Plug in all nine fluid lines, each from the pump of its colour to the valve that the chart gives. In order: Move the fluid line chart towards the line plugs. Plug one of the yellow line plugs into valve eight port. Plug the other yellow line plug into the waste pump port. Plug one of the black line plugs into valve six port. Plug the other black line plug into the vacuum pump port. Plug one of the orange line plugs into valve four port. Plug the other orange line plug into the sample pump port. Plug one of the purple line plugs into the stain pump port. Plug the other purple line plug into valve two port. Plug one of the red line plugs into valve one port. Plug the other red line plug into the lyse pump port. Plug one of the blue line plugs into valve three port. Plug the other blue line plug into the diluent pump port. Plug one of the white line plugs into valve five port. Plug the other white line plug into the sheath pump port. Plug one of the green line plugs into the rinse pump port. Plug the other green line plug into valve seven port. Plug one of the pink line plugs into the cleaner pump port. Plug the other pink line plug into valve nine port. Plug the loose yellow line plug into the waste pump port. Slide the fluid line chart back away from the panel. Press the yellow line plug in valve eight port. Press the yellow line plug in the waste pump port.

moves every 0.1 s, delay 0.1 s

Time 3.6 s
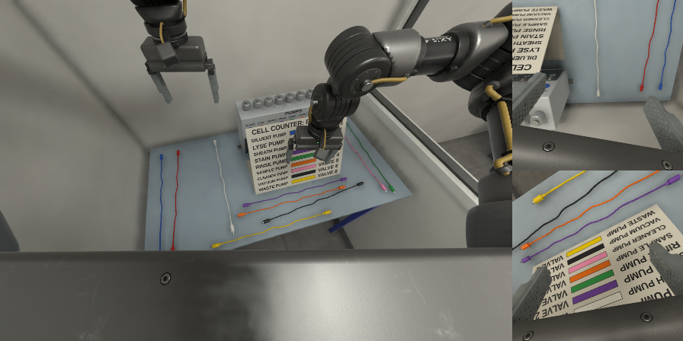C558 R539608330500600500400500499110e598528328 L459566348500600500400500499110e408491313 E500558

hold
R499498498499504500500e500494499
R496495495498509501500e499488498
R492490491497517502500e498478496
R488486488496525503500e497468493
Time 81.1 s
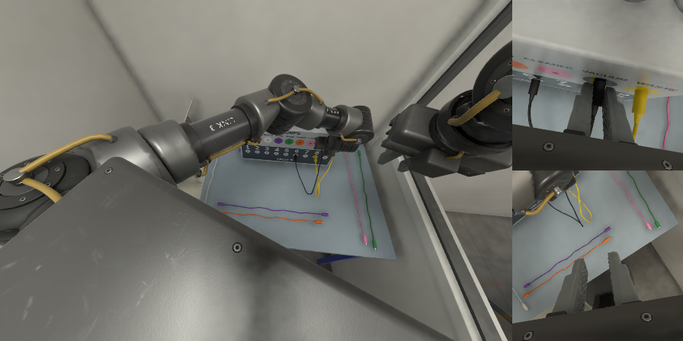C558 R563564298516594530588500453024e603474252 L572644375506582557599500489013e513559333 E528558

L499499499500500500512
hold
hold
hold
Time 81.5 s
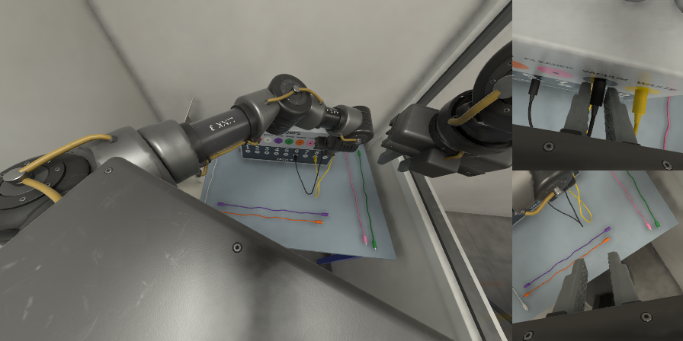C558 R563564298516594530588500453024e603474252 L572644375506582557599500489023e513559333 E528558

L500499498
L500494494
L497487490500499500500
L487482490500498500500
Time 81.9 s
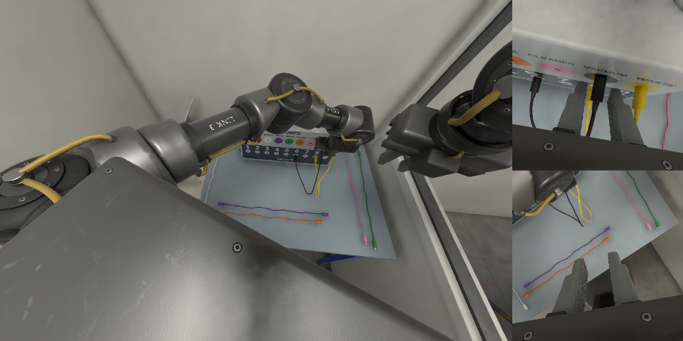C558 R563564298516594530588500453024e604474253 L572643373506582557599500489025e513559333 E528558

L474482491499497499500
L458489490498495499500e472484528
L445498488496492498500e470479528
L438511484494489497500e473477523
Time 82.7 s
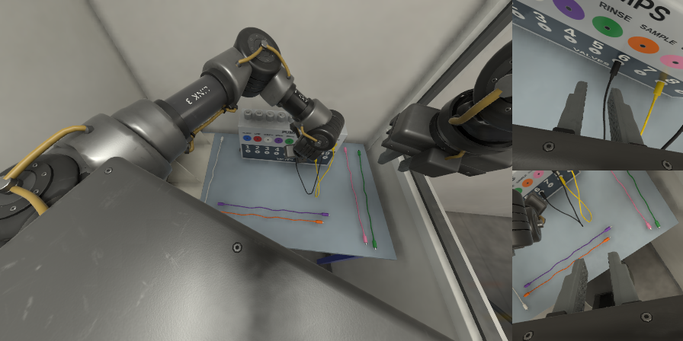C558 R563564298516594530588500453024e604474253 L536644362499587549599494513025e497545349 E528558

L440526473492477500500e484508510
L440526471493476501500
L441526470494475502500e484520508
L443525470495474502500e489515505
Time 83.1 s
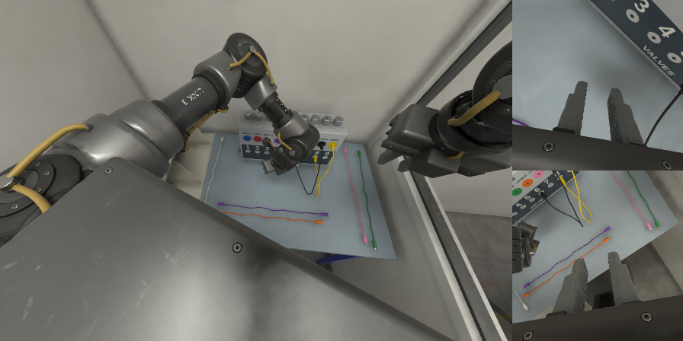C558 R563564298516594530588500453024e604474253 L513654351486592538590496543025e490549353 E528558

L443524470497473502500e492517502
L444524469499473503500
L445524468499472504511
L446524468500471505500
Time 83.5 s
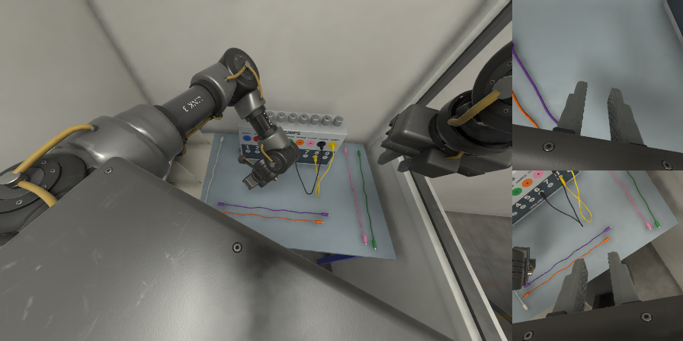C558 R563564298516594530588500453024e603474253 L491663339472592527569500572025e485556355 E528558

L447522469502472505500
L447522468503472507500
L448521468504473508500e487533496
L451520469504475510500e491532493
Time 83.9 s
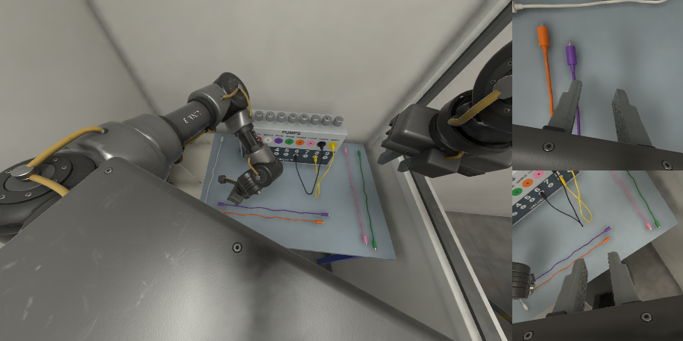C558 R563564298516594530588500453024e604474252 L470672327456589516537501593036e479570355 E528558

L455517471505479511500
L467512478504485510500
L479507486503492507500e503514492
L490503494e506503496
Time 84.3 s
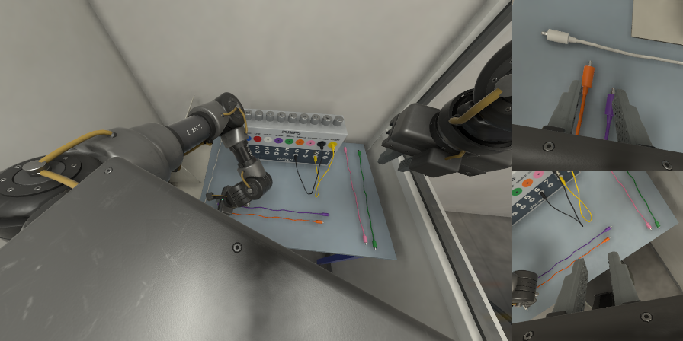C558 R563563298516594530588500453024e604474252 L454678317442581508512499599036e476582352 E528558

L497501498501499501500
hold
hold
hold
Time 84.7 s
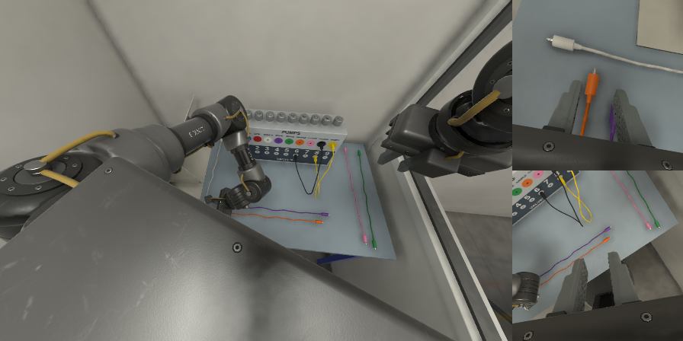C558 R563564298516594530588500453024e603474253 L453679316441580508510497599036e477583351 E528558

L495505499499500500486
L491510498498500501500
L490512497498500501500
L493511498498500500500
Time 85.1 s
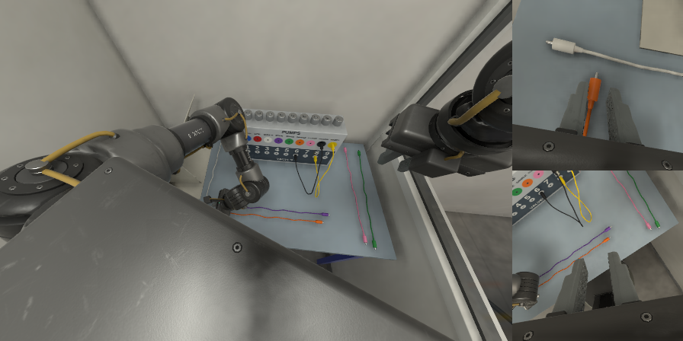C558 R563564298516594530588500453024e603474253 L451681315440580507510499600022e476584351 E528558

L497508499
L499506500
L500505500
L500505500
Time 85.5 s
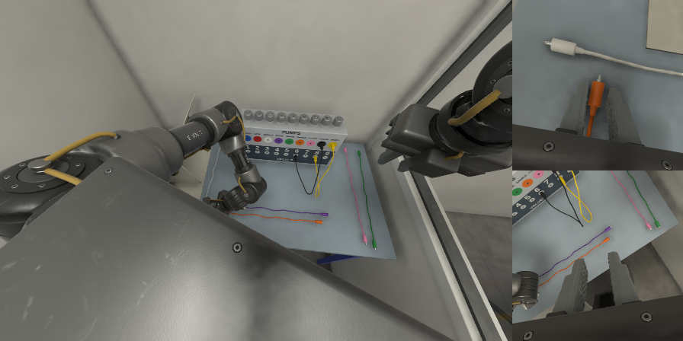C558 R563564298516594530588500453024e604474253 L449684315440580505510501600022e474587350 E528558

hold
hold
hold
L500501500500500500478
hold
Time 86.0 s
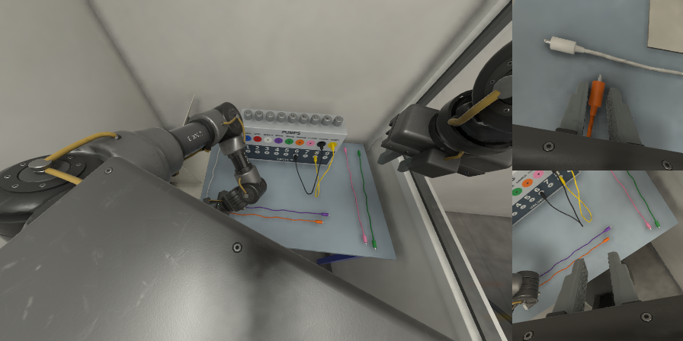C558 R563564298516594531588500453024e603474253 L449685315440580506510500600021e474587350 E528558

hold
hold
hold
hold
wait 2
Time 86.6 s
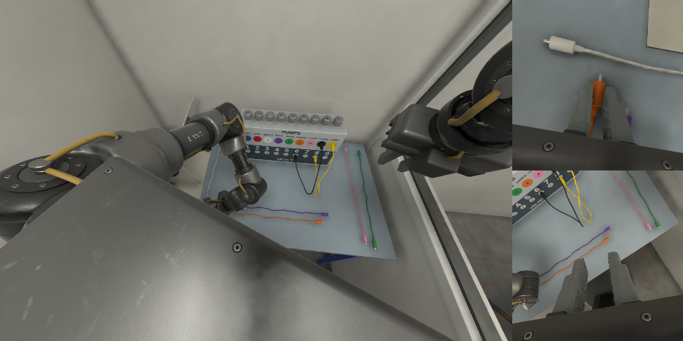C558 R563564298516594530588500453024e603474253 L449685315440580506510500600012e474587350 E528558

L502493501498504497500
L506484505496509494500
L515476516495515491500
L524476526494519490500
L533480535495524491500
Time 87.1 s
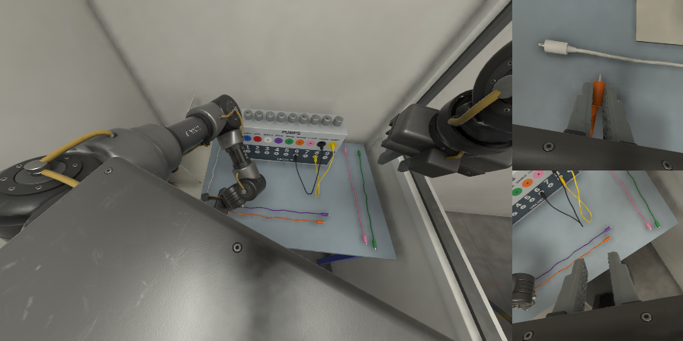C558 R563564298516594530588500453024e604474253 L452680318446584509521503598012e473581353 E528558

L539487541497526493500e510468507
L544492544500527496500
L545495544501527498500
L546497541502528499500
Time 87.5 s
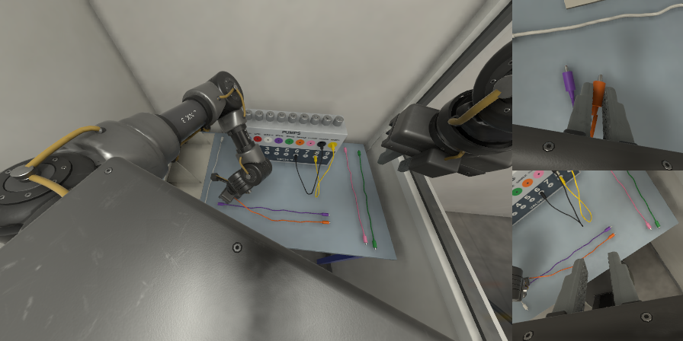C558 R563564298516594530588500453024e604474252 L467674333460589520553504585012e476569356 E528558

L546498540503529500500
L548498538504529501500
L549497536505528501500e514498494
L551496535505527501500e513498494
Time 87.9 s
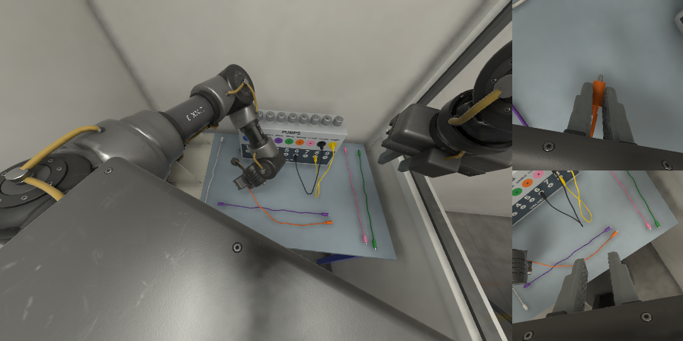C558 R563564298516594530588500453024e603474252 L485673349470588536581503559012e483564354 E528558

L550495533505526501500e507501496
L550494531505526501500e502503498
L549494530505526500500e493509501
L546494529506525500500e487511504
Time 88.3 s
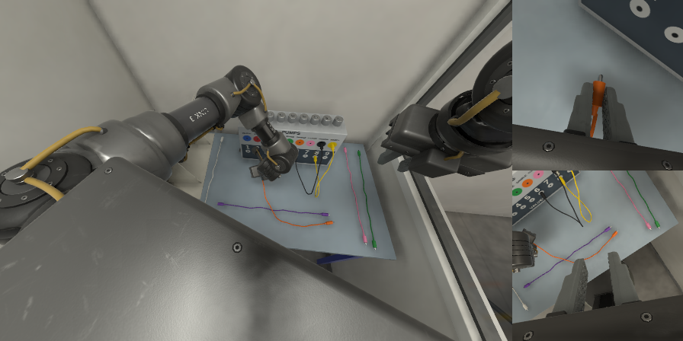C558 R563564298516594531588500453024e603474253 L505671362485585550596502527012e487565353 E528558

L541495529506523499500e481513506
L532495525505519499500e482509506
L521497519504514498500e485503506
L511498510
